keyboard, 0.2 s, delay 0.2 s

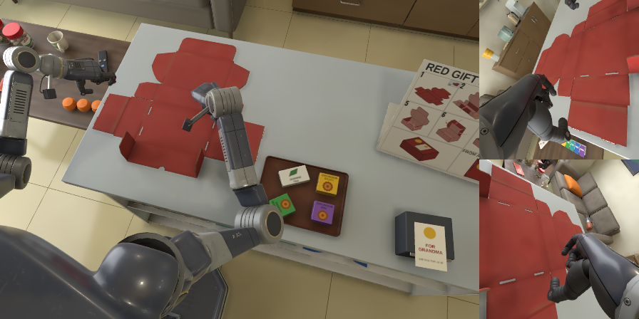R -133 842 522, 4 99 9, -60 -5 80, 31, tips 16 15 108, 16 78 108, 6 43 74, -10 40 66, -22 39 60. L -479 843 614, 1 100 9, -92 5 -39, 31, tips 16 -15 107, 16 -79 108, 7 -43 74, -10 -40 66, -21 -39 60. Base. Camera 952, -4 92 39, 100 4 0

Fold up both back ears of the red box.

R> d33 f14 w31 k1 e4 j2 L> d28 f14 w32 k1 q4 l1
